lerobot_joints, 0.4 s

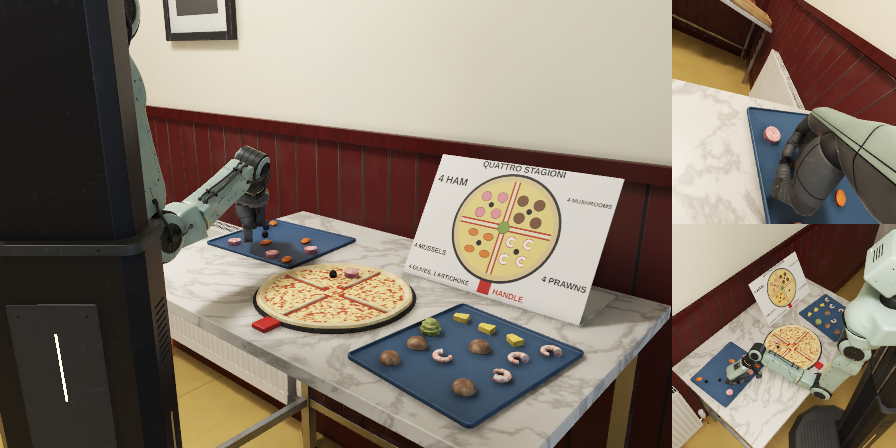R joints 26 5 105 22 -79 -35, 562 -134 890, 0 0 -100, 98 19 0, 3, tips 22 39 128, 24 70 131, 8 52 80, -13 49 72. Torso joints 730. Base. Camera -917 -423 1390, 96 4 -29, 3 -100 -1
{"j1.pos": 25.8, "j2.pos": 4.6, "j3.pos": 104.7, "j4.pos": 21.5, "j5.pos": -78.6, "j6.pos": -35.0, "grip.pos": 3, "thumb_x.pos": 21.8, "thumb_y.pos": 38.5, "thumb_z.pos": 128.0, "index_x.pos": 24.2, "index_y.pos": 70.2, "index_z.pos": 130.7, "middle_x.pos": 8.1, "middle_y.pos": 51.9, "middle_z.pos": 80.5, "ring_x.pos": -13.5, "ring_y.pos": 49.1, "ring_z.pos": 71.6, "t1.pos": 730.0, "forward.pos": 0.0, "left.pos": 0.0, "turn_left.pos": 0.0}

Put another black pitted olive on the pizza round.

{"j1.pos": 25.8, "j2.pos": 4.8, "j3.pos": 105.3, "j4.pos": 21.5, "j5.pos": -79.6, "j6.pos": -34.7, "grip.pos": 0, "thumb_x.pos": 22.4, "thumb_y.pos": 44.1, "thumb_z.pos": 126.1, "index_x.pos": 24.8, "index_y.pos": 64.3, "index_z.pos": 128.2, "middle_x.pos": 8.1, "middle_y.pos": 52.9, "middle_z.pos": 76.2, "ring_x.pos": -13.5, "ring_y.pos": 50.3, "ring_z.pos": 67.7, "t1.pos": 730.0, "forward.pos": 0.0, "left.pos": 0.0, "turn_left.pos": 0.0}
